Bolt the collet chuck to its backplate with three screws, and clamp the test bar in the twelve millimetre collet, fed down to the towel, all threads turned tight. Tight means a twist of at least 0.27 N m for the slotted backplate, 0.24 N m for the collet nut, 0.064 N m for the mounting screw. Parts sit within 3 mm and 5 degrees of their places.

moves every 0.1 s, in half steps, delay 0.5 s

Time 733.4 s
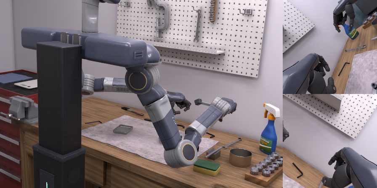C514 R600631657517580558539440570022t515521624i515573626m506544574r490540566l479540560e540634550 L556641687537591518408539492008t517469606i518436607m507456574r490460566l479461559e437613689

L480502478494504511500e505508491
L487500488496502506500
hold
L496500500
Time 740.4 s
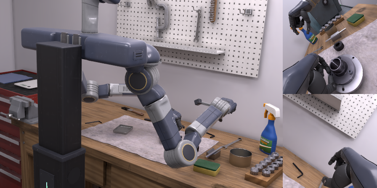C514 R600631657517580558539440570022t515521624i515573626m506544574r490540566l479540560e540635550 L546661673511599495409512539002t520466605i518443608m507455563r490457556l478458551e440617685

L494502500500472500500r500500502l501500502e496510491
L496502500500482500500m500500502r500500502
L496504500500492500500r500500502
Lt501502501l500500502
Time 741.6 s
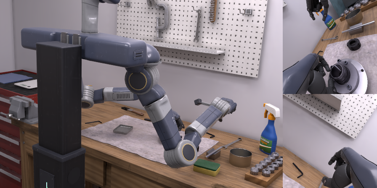C514 R600631657517580558539440570022t515521624i515573626m506544574r490540566l479540560e540634550 L546661673512599501401512493010t517472606i518437608m507456574r490460566l479461559e436623681

Lt501494497i501507495m500500499r500500499l500500499
Lt502486493i503514490m500500497r500500497l500500497
Lt503480488i504518486l501500497
Lm500500497r500500497
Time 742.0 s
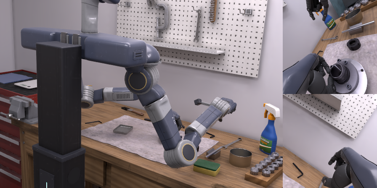C514 R600631657517580558539440570022t515521624i515573626m506544574r490540566l479540560e540634550 L546661673512599501401512493001t517467606i519444608m507456574r490460566l479461559e436623681

Lt503479487i505520485m500500497r500500497l501499498
L497502499500502500500m500500497l500500498
L497502499500516500500m500500497r500500497l500500498
L497504499500532500500m500500497l500500498
L499504498500538500500m500500497r500499497l500499498
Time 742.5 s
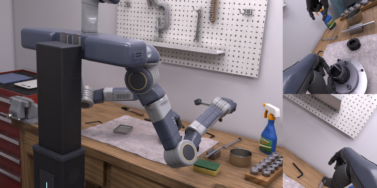C514 R600631657517580558539440570022t515521624i515573626m506544574r490540566l479540560e540634550 L546661673512599501401512493000t518465606i519445608m507456572r490460563l479461557e436623681

L499504498500538500500
L498502496499538498500m500500497r500499498l500499498
L498504496500540500500
L497504497500540500500
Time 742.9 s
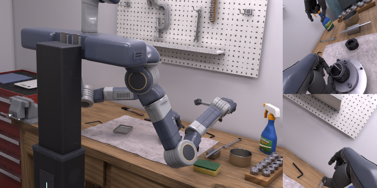C514 R600631657517580558539440570022t515521624i515573626m506544574r490540566l479540560e540634550 L546661673512599500401512501000t518465606i519445608m507456568r490460560l479460554e436622682

L497504497500540500500t500479487m500499499r499499499l500499499
L498504496500540500500
L498502494500536500500
L496502495500524500500
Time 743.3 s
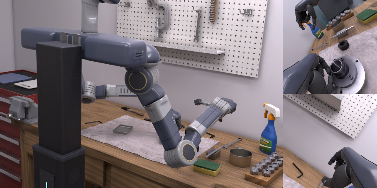C514 R600631657517580558539440570022t515521624i515573626m506544574r490540566l479540560e540634550 L546661673512599496405513529000t520465606i519445608m507456564r491459557l479459552e438618685

hold
hold
L497498499500500500500
Lt499480486i505521484r500499499
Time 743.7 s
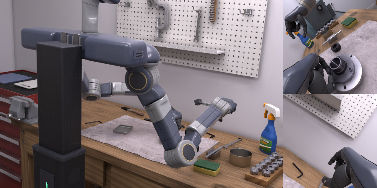C514 R600631657517580558539440570022t515521624i515573626m506544574r490540566l479540560e540634550 L546661673510599493418512555000t520465606i519445608m507455563r490458556l478458551e444615686

hold
hold
L495502498500494500500t499483490i504518487
L494504496500486500500t500492496i502508495
L493504494500478500500t500501500i500499500
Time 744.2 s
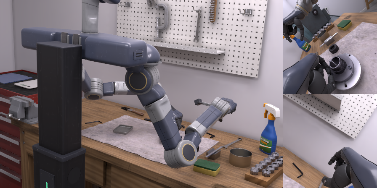C514 R600631657517580558539440570022t515521624i515573626m506544574r490540566l479540560e540634550 L546661673510599492421512560000t520464606i519445608m507455563r490458556l478458551e446614686

L493506494500470500500t501502500i500498500
L496504495500466500500t501504500i499497500
L496502495500466500500t501505502i499496500
L497502497500466500500t500507502i498492500m500501504r500502504l500502503
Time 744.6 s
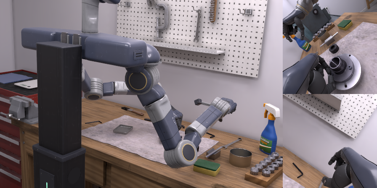C514 R600631657517580558539440570022t515521624i515573626m506544574r490540566l479540560e540634550 L546661673510599492420513559000t519464606i519445608m507455563r490457556l478458550e446614686

L497502497500466500500t499506502i499494500m500501506r500501503l500501503e485508500
L497504497500466500500t499506501i500497499m500500506r500502507l501502506
L496504500500466500500m499500506r500500504l501501503
L496502500500468500500t500504502i500501500m499500505r500500502
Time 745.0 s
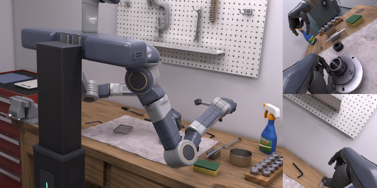C514 R600631657517580558539440570022t515521624i515573626m506544574r490540566l479540560e540634550 L546661672511599494410512541002t519466605i519443608m507455563r490457556l478458550e441617685

L494500500500472500500t500503501m500501504r500500502l500500502
L496502500500480500500m500500502
L496504500t500502501r500500502
Lm500500501r500500502l500500502
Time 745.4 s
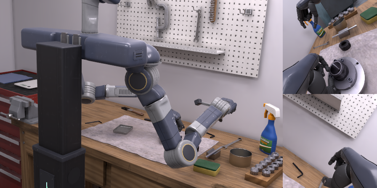C514 R600631657517580558539440570022t515521624i515573626m506544574r490540566l479540560e540635550 L546661672512599497402512517009t517470605i518436608m507456568r490459560l478460554e437619685

L496502500502498499500
Lt501499502i501505500
L497504499t501497501
Lt501497501i501506500
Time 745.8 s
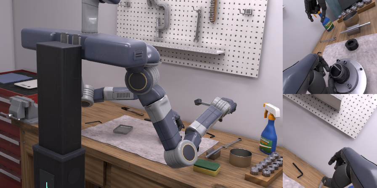C514 R600631657517580558539440570022t515521624i515573626m506544574r490540566l479540560e540635550 L546661672512599500401512497010t517472605i518437608m506457573r490459564l478460557e436622682

Lt501496501i501506500
Li500506500
Lt500496500i499500499
Lt500497501i500499499
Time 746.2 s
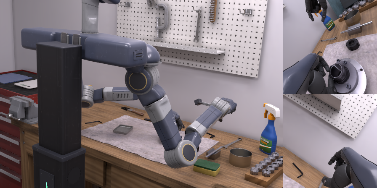C514 R600631657517580558539440570022t515521624i515573626m506544574r490540566l479540560e540635550 L546661673513599501401513495008t517471606i518439608m506457574r490459565l478460559e436623682

Lt501494497i502509495m500500499r500500499l501500499
Lt502487493i504517490m500500497r500500497l501500498
Lt503481488i505522485l501500497
Lm500500497r500500497
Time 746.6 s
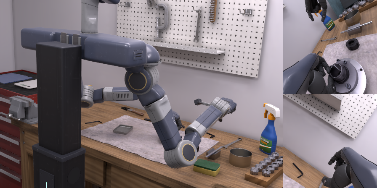C514 R600631657517580558539440570022t515521624i515573626m506544574r490540566l479540560e540635550 L546661672513599501401513495001t517467606i519445609m506457574r490459566l478460559e436623682

Lt503479487m500500497r500500497l500500498
Li505521484m500500497l500500498
Lm500500497r500500497l500499498
hold
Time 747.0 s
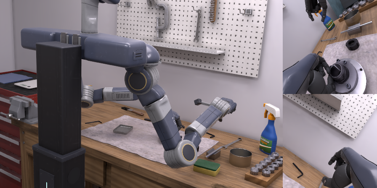C514 R600631657517580558539440570022t515521624i515573626m506544574r490540566l479540560e540635550 L546661672513599501401513495000t517466606i519445608m506457572r490459564l479460558e436623682

Lt503479486m500500497r500499497l500499498
hold
L498504501500502500500m500500497r500499498l500499498
L497504499498514501500
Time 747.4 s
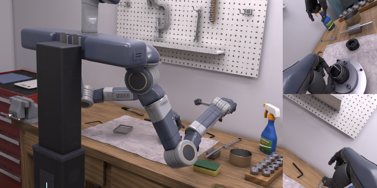C514 R600631657517580558539440570022t515521624i515573626m506544574r490540566l479540560e540635550 L546661672513599501401513495000t517465606i519446609m507457568r490459560l479460554e436623682

L497504499500526500500
L498504501500532500500m500499499r499499499l500500499
L498504501500532500500
L497504499500532500500e510478513
L497504499500530500500
L497504499500520500500
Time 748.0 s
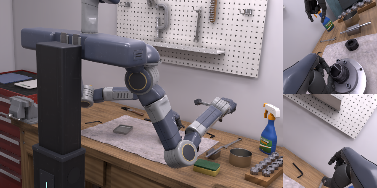C514 R600631657517580558539440570022t515521624i515573626m506544574r490540566l479540560e540635550 L546661672513599499401513500000t518465606i519446609m507457564r490458557l478458552e436622683

hold
hold
L497504499500514500500
L497504499500528500500
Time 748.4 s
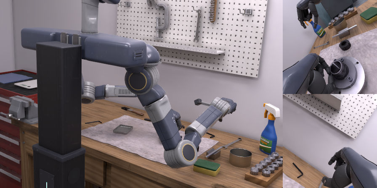C514 R600630657517579558539440570022t515521624i515573626m506544574r490540566l479540560e540634550 L546661672512599496404513526000t520465606i519446609m507456563r490458556l478458551e438617686

L497504497500532500500
L497504497500532500500
L497504497500534500500
L497504497500532500500
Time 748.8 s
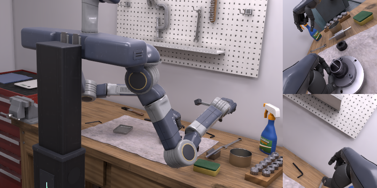C514 R600631657517580558539440570022t515521624i515573626m506544574r490540566l479540560e540634550 L546661672512599496406513531000t520465606i519446609m507456563r490458556l478458551e438616686

L497504497500520500500
hold
Lt498480486m500499499r500499500
hold
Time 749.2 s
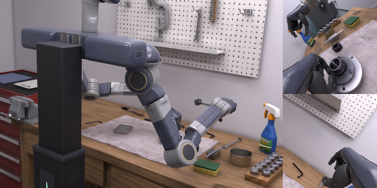C514 R600631657517580558539440570022t515521624i515573626m506544574r490540566l479540560e540634550 L546661672511599493416513553000t521465606i519446609m507456563r490458556l478458551e444614686

L497498499500500500500
hold
hold
hold
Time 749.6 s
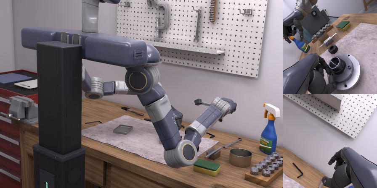C514 R600631657517580558539440570022t515521624i515573626m506544574r490540566l479540560e540634550 L546661672510599491423513562000t521465606i519446609m507456563r490458556l478458551e447613686

R501500487497500499500 Lt499482489i504519486
R508502471493498499500 Lt499492496i502509495
R516504448488496496500 Lt500501500i500499500
R523506428481494497500 Lt500502500i499498500
R527506413478494498500 L497492497t500503500i499496500
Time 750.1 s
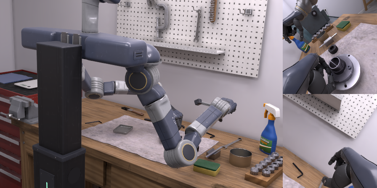C514 R600631657517580558539440570022t515521624i515573626m506544574r490540566l479540560e540634550 L546661672509599491423513562000t519465606i519446609m507455562r490457556l478458551e447613686

R531508406475492497500e517472456 L497482497t500505501i499496500
R532510403475492497500e519468456 L496464500t500505500i499493499m500501504r500502503l500501503
R532510403475492497500e518468458 L495452498500494500500t499501500m500501506r500501503
R533510405472492496500e517466463 L492458497500474500500m500500506r500502507l501502506
